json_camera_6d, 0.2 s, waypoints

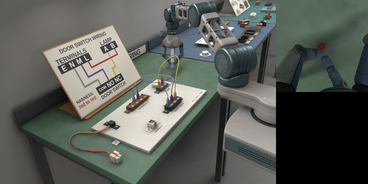R 196 -169 1489, 7 88 47, 99 0 -16, 3, tips 0 -11 156, 123 0 139, 0 11 155, -123 0 139. Base. Camera 601, -8 -88 -47
{"arm": {"position": [0.196, -0.169, 1.489], "rotation": [0.136, -0.475, 0.869, 0.988, -0.001, -0.155], "gripper": 0.003, "thumb": [0.000, -0.011, 0.156], "index": [0.123, 0.000, 0.139], "middle": [0.000, 0.011, 0.155], "ring": [-0.123, 0.000, 0.139]}, "base": [0.000, 0.000, 0.000]}

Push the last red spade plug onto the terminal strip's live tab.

{"arm": {"position": [0.197, -0.163, 1.492], "rotation": [0.127, -0.474, 0.871, 0.989, -0.006, -0.147], "gripper": 0.008, "thumb": [0.000, -0.013, 0.158], "index": [0.123, 0.000, 0.138], "middle": [0.000, 0.014, 0.158], "ring": [-0.124, 0.000, 0.138]}, "base": [0.000, 0.000, 0.000]}
